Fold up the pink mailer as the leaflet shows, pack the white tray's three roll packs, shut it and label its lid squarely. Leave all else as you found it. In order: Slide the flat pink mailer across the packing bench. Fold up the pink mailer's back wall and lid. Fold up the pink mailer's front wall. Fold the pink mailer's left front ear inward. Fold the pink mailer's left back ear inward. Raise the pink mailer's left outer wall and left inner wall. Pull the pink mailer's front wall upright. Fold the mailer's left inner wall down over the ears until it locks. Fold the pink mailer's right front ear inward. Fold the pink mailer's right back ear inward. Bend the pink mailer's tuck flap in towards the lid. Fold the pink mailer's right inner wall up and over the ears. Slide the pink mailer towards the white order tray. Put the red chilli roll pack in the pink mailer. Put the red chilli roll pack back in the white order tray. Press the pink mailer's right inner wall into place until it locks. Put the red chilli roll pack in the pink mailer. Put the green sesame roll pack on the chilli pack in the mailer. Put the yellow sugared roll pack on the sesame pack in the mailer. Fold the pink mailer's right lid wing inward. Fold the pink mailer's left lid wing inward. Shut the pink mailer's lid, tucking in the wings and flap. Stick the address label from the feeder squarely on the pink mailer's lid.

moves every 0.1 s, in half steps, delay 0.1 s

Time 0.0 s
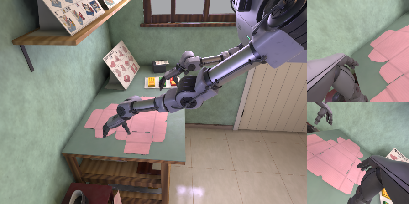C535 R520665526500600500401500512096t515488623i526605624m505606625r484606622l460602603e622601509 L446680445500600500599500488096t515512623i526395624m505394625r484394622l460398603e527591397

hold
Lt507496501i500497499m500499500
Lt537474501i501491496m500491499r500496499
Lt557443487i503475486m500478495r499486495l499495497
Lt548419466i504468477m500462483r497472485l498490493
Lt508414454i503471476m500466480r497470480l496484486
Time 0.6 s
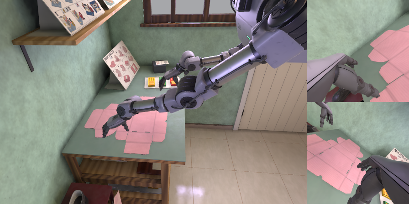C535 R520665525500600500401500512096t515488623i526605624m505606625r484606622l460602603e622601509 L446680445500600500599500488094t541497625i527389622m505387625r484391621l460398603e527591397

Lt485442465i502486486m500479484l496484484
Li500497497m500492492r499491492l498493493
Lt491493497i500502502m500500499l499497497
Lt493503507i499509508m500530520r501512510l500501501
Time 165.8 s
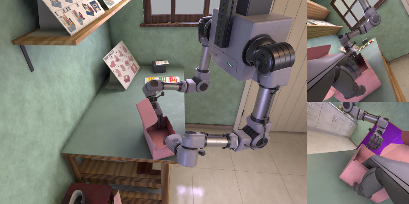C535 R500701483505599484527483405013t515537622i522565625m505565624r488566621l468567610e567658526 L518689424489592538523540411029t515476625i523430625m505433624r487430622l467429609e603658408

R485458501465500491500 Li500499500m500513497
R493450507463500489500t500494502m500500501r500499501 Lm500512498
R498448512462502488500i500501501m500501501r500497501l500499500 Li500501500m500510499
R497450518460502488500t500503500i500497500m500499500r500495500l500499500 Lm500509499
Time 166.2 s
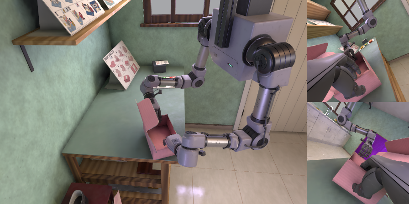C535 R498692482511592462526461412018t515533623i522565625m505566625r488566622l467570610e562657538 L518689424489592538524539411029t515476625i523429625m505435624r487430622l467429609e603658408

R496462520462502488500t502517494i499491497m500496498r500497499l500499500 Lm500508499
R494476521463502489500t502520493i499488496m500495498r500496499l500499500 Lm500508498
R494492519471502492500t503522490i499484495m500493498r500494498 Lm500509498
R495502515478502496500t503526488i498481494m500491497r501492497l500500499
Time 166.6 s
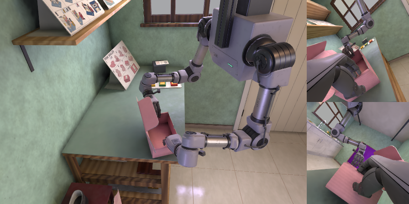C535 R498686483518579442522439424014t515537622i522567625m505566625r488566623l466574610e558654550 L518690424488592538524539411031t515476625i523430625m505429626r487430622l467429609e603658408

R498506508486502497500m500490496r501490496
R500508502l500498500
R500506500l501496500 Lm500514497
R500506498 Li500501500m500515496
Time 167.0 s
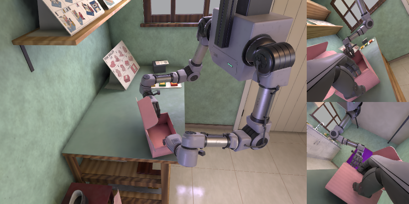C535 R497688484518577438521436426013t515537623i522567625m505565625r488566623l466575609e557653551 L518690425488592538524540411032t515476625i523430625m505427626r487430622l467429609e602658409

R500512500
R500520502 Lm500516496
R499526504t504526487i499484494m500494496r501492497
R501528504 Li500502500m500518495
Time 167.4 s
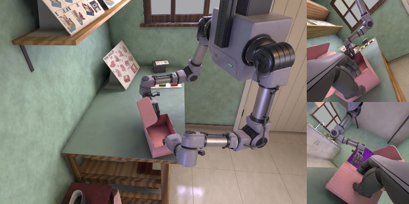C535 R497691485518576438521435427012t515537623i522564625m505564625r488564622l466573609e556653550 L518690425489592538523540411034t515476625i523428626m505426626r487430622l467429609e602658409

R502520502 Li500503499m500519494
Li500505499m500520493
Lm500521493
Li499506499m500522492
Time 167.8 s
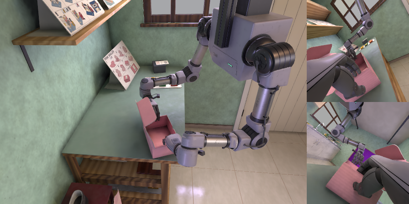C535 R497694485518575437521434428011t515539622i522564624m505564624r488564622l466573609e555653549 L518690425489592538524540411035t515476625i523427626m505425627r487430622l467429609e602658409

Lm500523492
Li499507499
Rt503519492i499489497m500495498r500494498 L508512491m500524492
Rt501506498i500496499m500498499r500498499l500499500 L505504495m500524491
Rt500499500i500500499m500501500r500501500l500501500 L500494500i499507499m500525491
Ri500500499 L500484500m500524490
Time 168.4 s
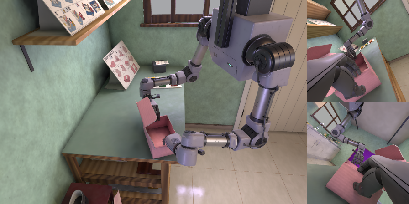C535 R497694485518575436521434428012t515539622i522566624m505565625r488566623l466574609e555654549 L518689425489592538524539411031t515476625i522431625m505429626r487430622l467429609e602658409

R499496506t500499500i500499500 L500478498
R501468506506502501500t500498500i500498500m500499499r500499499l500501500 L501482494i500499500m500517491
R506440503512504502500t500493502i500502501m500499500r500496498l500499500 Li500498500m500516491
R505440507504504501500t500500501i500499500m500498500 Li500497500m500515491
